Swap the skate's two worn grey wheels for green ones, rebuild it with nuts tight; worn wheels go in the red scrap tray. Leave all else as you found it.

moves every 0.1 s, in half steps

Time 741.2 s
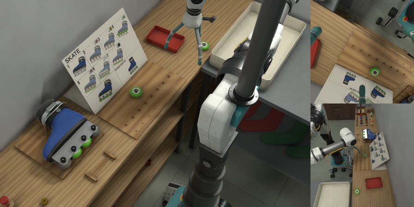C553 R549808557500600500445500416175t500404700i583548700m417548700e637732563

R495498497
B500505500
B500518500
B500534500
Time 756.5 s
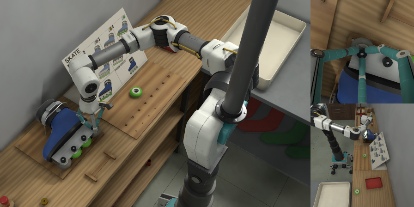C553 R451849479500600500432500427015t500486699i512506699m487507700e520763533

R499498497500468500500
R499500497500456500500e499492502
R499498497502454501500
R499498497502460501500t500515494i482489492m523490490
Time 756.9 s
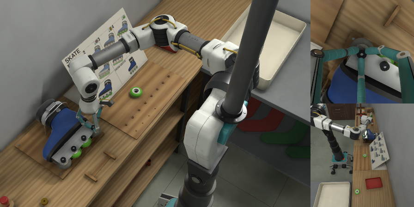C553 R451849479500600500449500414016t500485699i510508699m486505700e520762533

R499498497500466500500t500516494i482487492m525491490
R499498497500472500500i483486492
R500498496500476500500t500515495i482485492m524493491
R502498497500478500500i482484491m524494491
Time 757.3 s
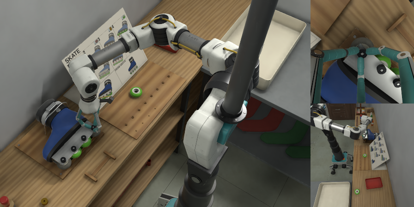C553 R450849480500600500466500406015t500486698i510510699m487504699e520761533

R500498496500478500500
R500498496500476500500i484482491m525496491
R500498496500476500500
R502498497500476500500i484480491m526498491
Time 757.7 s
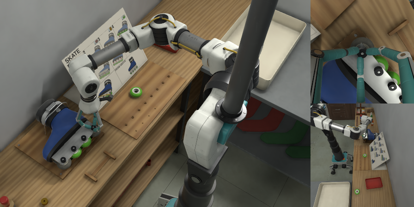C553 R450849480500600500479500402015t500486698i510510699m487503699e520761533

R502498497500476500500
R502498497500476500500i485479491m526500492
R502498497500476500500i486478491m527501491
R503498495500476500500i487476491m527503492
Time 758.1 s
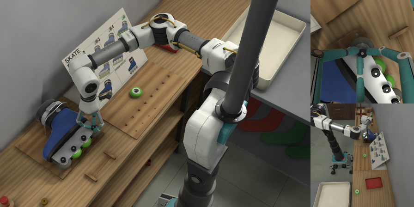C553 R450849480500600500493500400015t500486698i509511699m487502699e520761533

R503498495500476500500
R503498495500476500500t499515495i487474491m527504492
R503498495500476500500
R505498496500476500500
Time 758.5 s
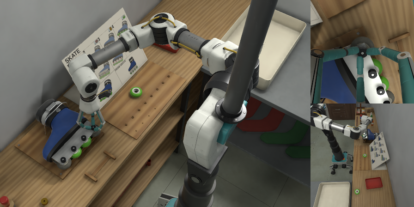C553 R450849480500600499506499400015t500486699i510510699m487502699e520760533

R505498496502476501500
R505498496502476501500
R504500498501476498500
R507500497501476498500t499515495i478486490m520496492
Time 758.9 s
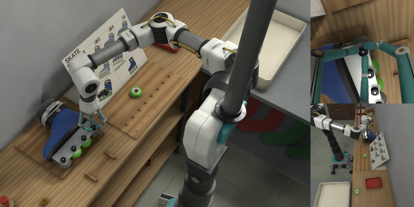C553 R449849479499600500520500402017t500486698i519497700m496512698e519760533

R508500498501476498500i472494489m512490494
R510498495501476498500t500514495i486508497m505481495
R509498493501478498500t500513496i486509497m505479495
R508498495500484500500i486508497m506478494
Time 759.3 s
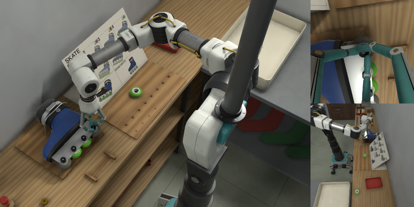C553 R450849480499600500534500406014t500488698i507488694m498514698e519760533

hold
Rm507478493
hold
Rt500514495m508476493
